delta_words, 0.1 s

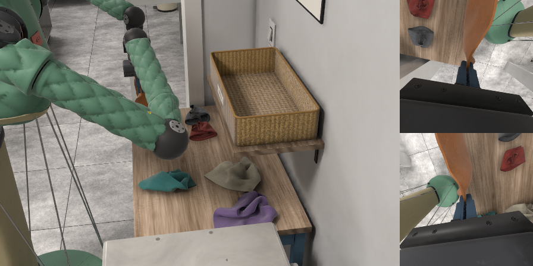R -252 824 1696, -2 99 14, 99 0 14, 3. L -279 825 1900, 2 99 -14, -99 0 -14, 3. Base. Camera 1871, -2 52 86, 100 3 0

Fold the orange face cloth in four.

R right 0 tipaway 0 close 2 L right 0 tipaway 0 close 1
